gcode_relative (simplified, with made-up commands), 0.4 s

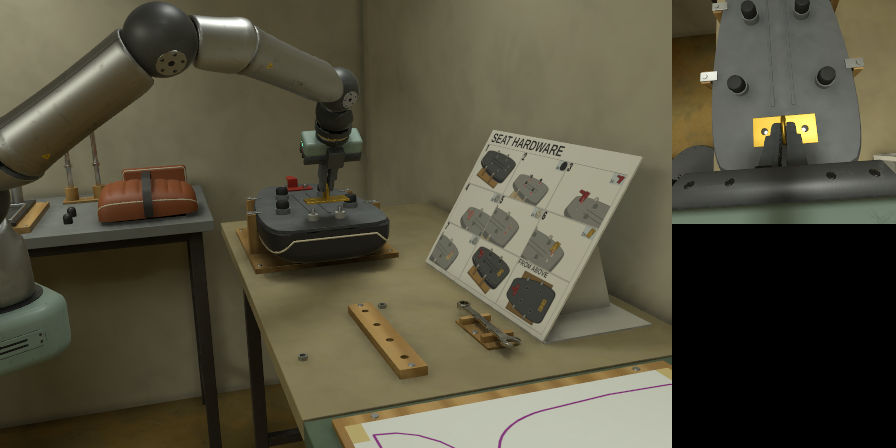R 652 -147 173, 28 44 -85, 85 -53 0, 5. Base. Camera -273 -1050 418, 70 67 -25, 68 -73 -4

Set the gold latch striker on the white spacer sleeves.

G91 G1 X-1.1 Y-0.7 Z-6.6 A0.0 B0.0 C0.0 S0.0
